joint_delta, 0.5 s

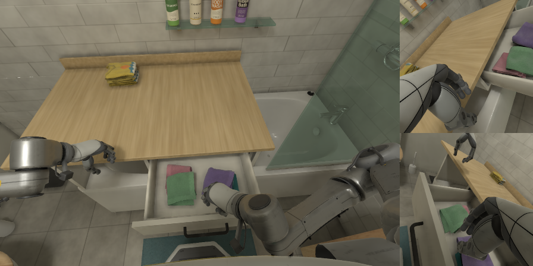R joints 39 49 -110 143 -21 -74 81, 297 -67 889, 6 5 -100, 75 66 8, 21, tips 16 32 134, 24 69 135, 6 70 135, -12 70 131. L joints 46 87 -91 131 20 -28 59, 463 317 923, -4 3 -100, -82 57 5, 39, tips 14 -23 135, 25 -79 135, 7 -79 135, -12 -79 131. Torso joints 814. Base. Head -5 52. Camera 126 -5 1512, 61 -5 -79, -8 -100 0

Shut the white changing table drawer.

R321413461434238328586491t500505500i501496501m500495500r500494500 L499499500499499500500500t500499500i500501500m500501500r500501500 B500500500
